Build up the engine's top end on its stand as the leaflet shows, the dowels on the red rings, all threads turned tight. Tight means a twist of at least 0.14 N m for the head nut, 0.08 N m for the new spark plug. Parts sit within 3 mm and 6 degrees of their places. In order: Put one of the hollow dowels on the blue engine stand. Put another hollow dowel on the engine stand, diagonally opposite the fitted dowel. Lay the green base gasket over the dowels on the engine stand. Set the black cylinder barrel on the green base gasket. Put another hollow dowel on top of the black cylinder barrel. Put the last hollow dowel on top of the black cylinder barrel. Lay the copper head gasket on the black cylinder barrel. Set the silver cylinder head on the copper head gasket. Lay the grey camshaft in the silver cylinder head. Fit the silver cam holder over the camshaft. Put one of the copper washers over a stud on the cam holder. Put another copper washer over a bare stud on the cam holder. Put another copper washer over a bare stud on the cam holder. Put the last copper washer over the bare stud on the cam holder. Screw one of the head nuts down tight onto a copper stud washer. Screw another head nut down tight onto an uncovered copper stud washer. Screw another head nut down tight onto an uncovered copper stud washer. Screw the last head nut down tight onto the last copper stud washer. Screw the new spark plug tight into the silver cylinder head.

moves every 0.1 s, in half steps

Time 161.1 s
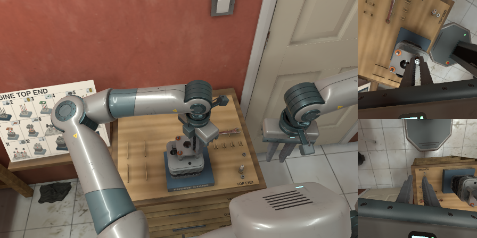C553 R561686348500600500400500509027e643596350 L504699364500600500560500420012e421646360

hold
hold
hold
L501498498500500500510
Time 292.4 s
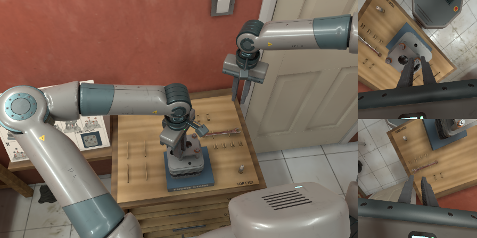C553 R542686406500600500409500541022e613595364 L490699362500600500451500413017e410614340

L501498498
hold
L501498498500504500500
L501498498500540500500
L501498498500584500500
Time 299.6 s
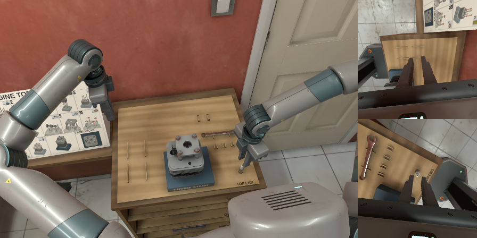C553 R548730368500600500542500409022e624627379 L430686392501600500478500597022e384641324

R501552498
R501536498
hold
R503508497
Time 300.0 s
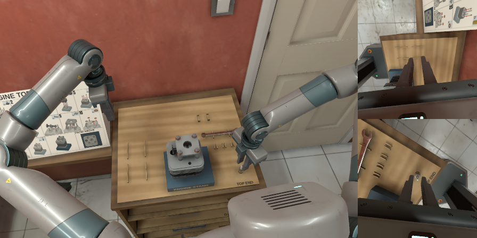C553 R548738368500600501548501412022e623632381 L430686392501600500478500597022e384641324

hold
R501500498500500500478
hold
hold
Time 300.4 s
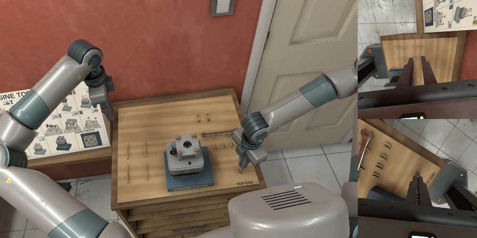C553 R548738368500600500548501412003e623633381 L430686392501600500478500597022e384641324

hold
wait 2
R500478497500496500500e499482494
R494456498500488500500e498468490
R477428494500466500500e489450488
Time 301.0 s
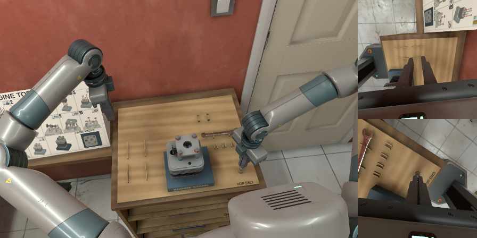C553 R548736368500600500549500413003e623631381 L430686392501600500478500597022e384641324

R456408490500440500500e475444489
R440394484500416500500e459442489
R430386484500400500500e451444490
R424382481500392500500e450450492
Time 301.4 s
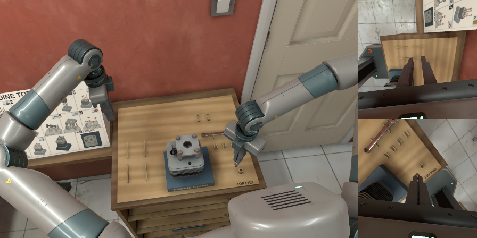C553 R540721366500600500577500437003e618622379 L430686392501600500478500597022e384641324

R423380483500388500500e445456494
R423380480500386500500e444462495
R423380480500386500500e443468497
R423384480498386499500e436476499
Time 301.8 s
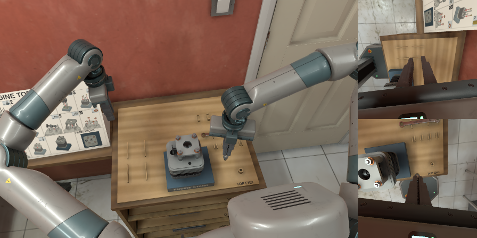C553 R529705364500600500599500484003e609615377 L430686392501600500478500597022e384641324

R422388481500384500500e432482500
R420398480500382500500e427492504
R420410480499382502500e421500507
R420430480500382500500e416510510
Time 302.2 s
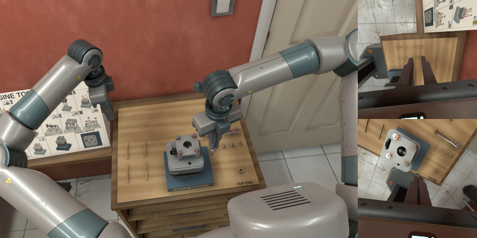C553 R515687361500600500586500550003e598612377 L430686392501600500478500597022e384641324

R420450480500382500500e412520512
R422474481500384500500e408532514
R424498481500390500500e413542516
R442522485500414500500
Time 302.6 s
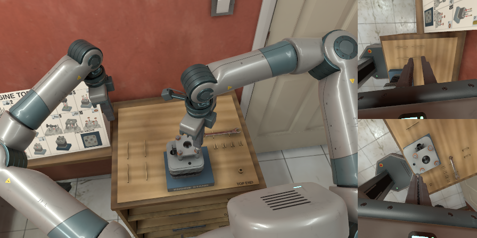C553 R503681358501600499541500591003e585615379 L430686392501600500478500597022e384641324

R462538489499442502500
R481534495
R494522498500486503500
R500508497
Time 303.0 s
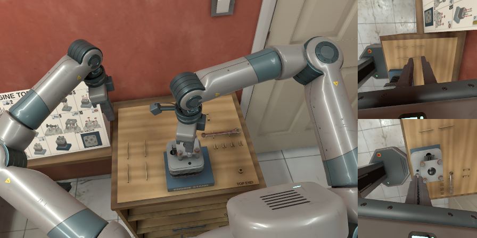C553 R497686357500600499517501598002e579621381 L430686392501600500478500597022e384640324

hold
hold
hold
R503516500
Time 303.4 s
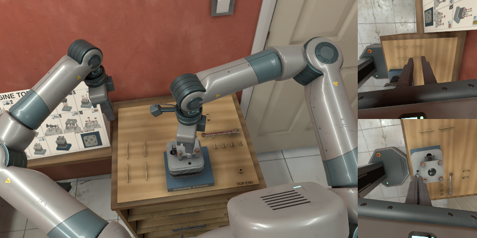C553 R497687357500600499517501599002e579621381 L430686392501600500478500597022e384640324

R504534498501500498500
R504554498
R504562498
R501554498
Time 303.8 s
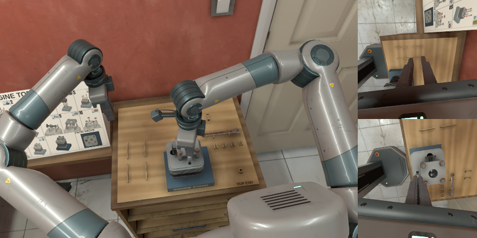C553 R498692357501600500517500599002e578625383 L430686392501600500478500597022e384640324

R501540498e499522507
R504528498
R503520497
hold
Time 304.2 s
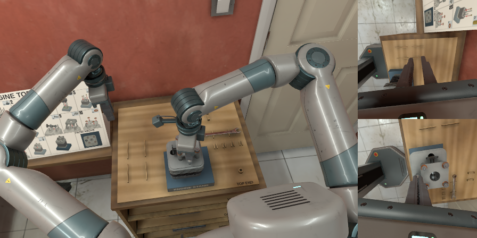C553 R498699357501600500516500599002e578628383 L430686392501600500478500597022e384641324

hold
hold
R503500497
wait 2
R503500497500544500500
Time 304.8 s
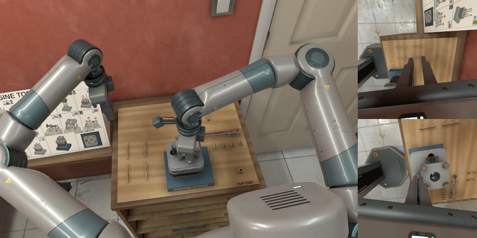C553 R498700357501600500517500599003e578628383 L430686392501600500478500597022e384641324

R503500497500590500500
R503500497500628500500e500464487
R503500497500646500500
R503500497500652500500e500448479
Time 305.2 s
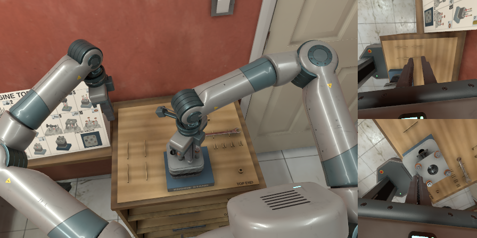C553 R498700357501600500565500576003e578624382 L430686392501600500478500597022e384641324

R503500497500654500500
R501500498500652500500
R501500498500652500500e493446474
R501500498500652500500
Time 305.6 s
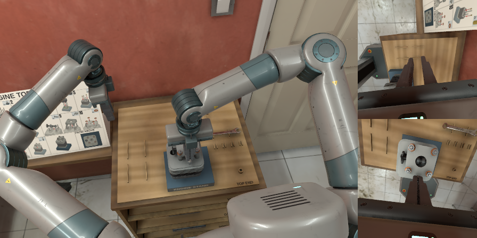C553 R497700357500600499600500506003e578615378 L430686392501600500478500597022e384641324

R501500498500654500500
R501500498500654500500e488440464
R501500498500654500500
R501500498501654498500
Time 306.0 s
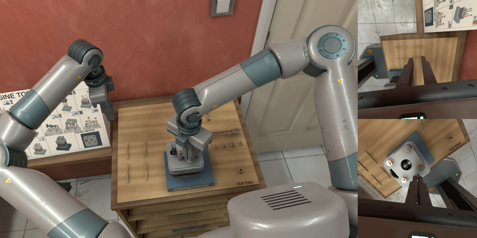C553 R497700357500600499573499432003e577606373 L430686392501600500478500597022e384641324

R501500498501654498500e477438452
R501500498501654498500
R501500498500654500500
R501500498502654501500e470436439
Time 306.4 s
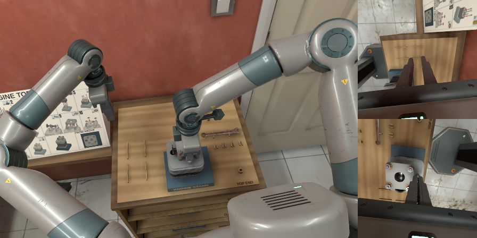C553 R497700357500600499500499400003e574596365 L430686392501600500478500597022e384641324

R501500498502652501500
R503500500501652498500
R503500500501652498500e453440425
R503500500501654498500
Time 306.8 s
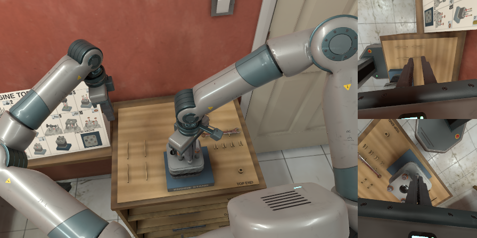C553 R497700357500600500428499431003e569586355 L430686392501600500478500597022e384641324

R503500500500654500500
R504500498500654500500
R504500498501652498500
R504500498501650498500
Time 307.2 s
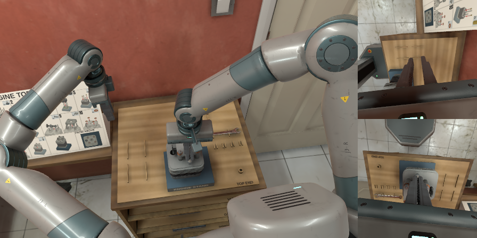C553 R497700357499600499400499505003e562578343 L430686392501600500478500597022e384641324

R504500498501644498500
R503500500501608498500
R503500500501566498500e470494470
hold
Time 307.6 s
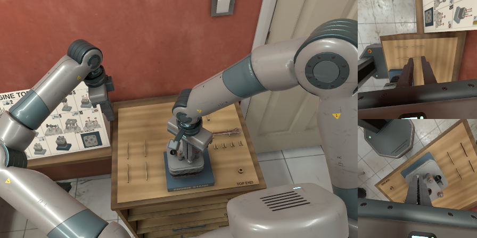C553 R498700357500600500420500560003e555574332 L430686392501600500478500597022e384641324

hold
hold
hold
R503500500503498500510
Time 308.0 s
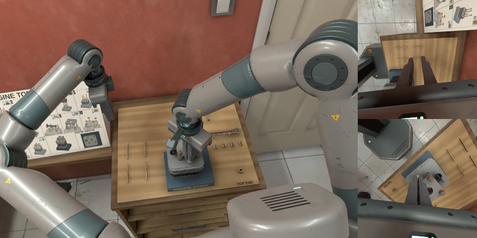C553 R498700357500600500426500567003e555574332 L430686392501600500478500597022e384641324

R503500500503498500509
R503498497500494500500
R502498494500460500500e533520557
R501498496500418500500e560538597
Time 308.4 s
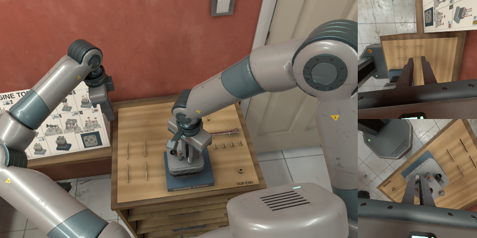C553 R498700357500600500423500564012e555574333 L430686392501600500478500597022e384641324

R501498498500382500500
R503498503500364500500
R502498501502358501500
R501498498502356501500
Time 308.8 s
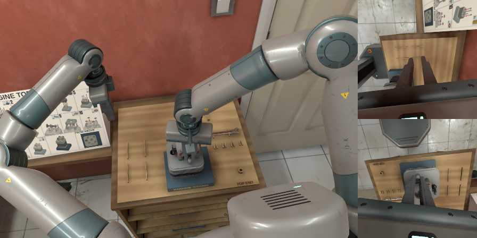C553 R498700357500600500400500503012e565582349 L430686392501600500478500597022e384641324

R501498498502356501500
R501498498500356500500
R503498500500354500500
R503498500500354500500e530570567
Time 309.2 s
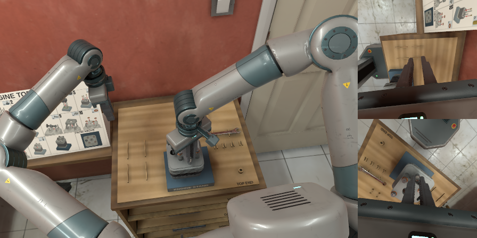C553 R498700357500600500426500433012e572591360 L430686392501600500478500597022e384641324

R501498498500354500500
R501498498500354500500
R503498497500354500500e516568553
R501498498500354500500
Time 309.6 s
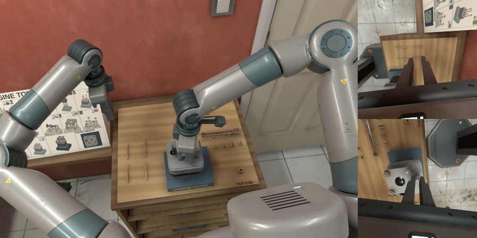C553 R497700357500600500494500400012e576601369 L430686392501600500478500597022e384641324

R503500497500354500500
R503500497500354500500e508564540
R501500498500354500500
R501498498500354500500
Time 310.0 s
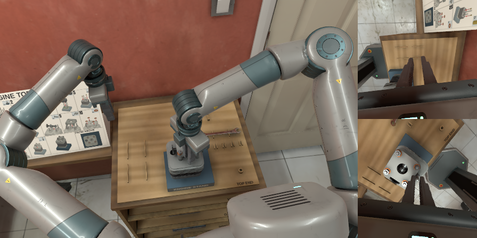C553 R497700357500600500566500425012e578610376 L430686392501600500478500597022e384640324

R501498498500354500500e504560529
R503498500500354500500
R504498498500354500500
R504498498500354500500e495554522
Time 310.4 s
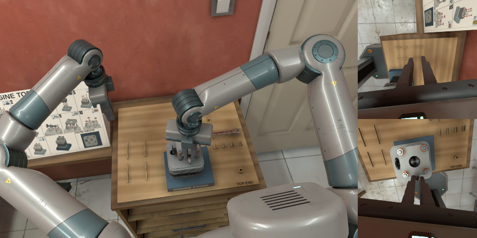C553 R497700357500600500598500483012e578619380 L430686392501600500478500597022e384641324

R503498497500354500500
R501498498501360498500
R501500498500394500500
R501498498500434500500
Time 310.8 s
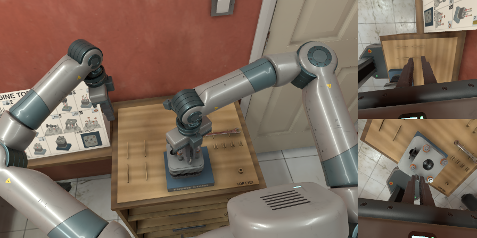C553 R497700357500600500579500561012e578627383 L430686392501600500478500597022e384641324

R503500497500470500500
R503498497500490500488
hold
R503498497500504500500
